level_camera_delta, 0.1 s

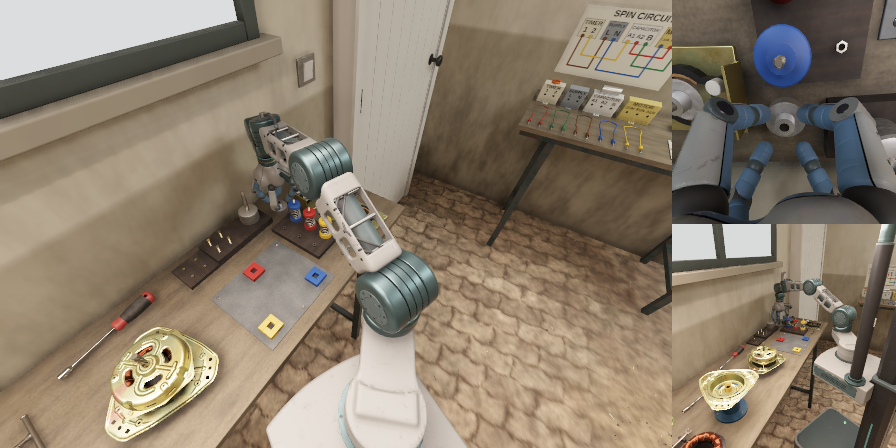R -192 629 709, 0 99 10, -100 1 -7, 48, tips 0 -34 158, 34 0 158, 0 33 158, -33 0 158. Base. Camera 1533, 0 73 69, 100 0 0

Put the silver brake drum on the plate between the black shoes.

R500512500500500500501t500500500i500500500m500500500r500500500 B500500500
